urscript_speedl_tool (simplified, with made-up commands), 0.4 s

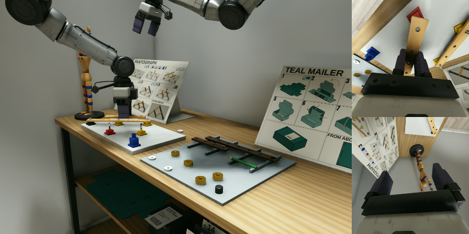R -128 -60 1193, -35 93 14, -50 -6 -86, 94. L -188 242 972, 0 100 0, 8 0 100, 23. Camera 336, 0 25 97, 100 1 0

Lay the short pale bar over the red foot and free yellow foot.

right: speedl(in_tool([0.000, 0.000, 0.000, 0.00, 0.00, 0.00]), a=5)
right: rq_move(0)
left: speedl(in_tool([0.007, 0.004, 0.008, 0.00, 0.02, -0.03]), a=5)
left: rq_move(254)
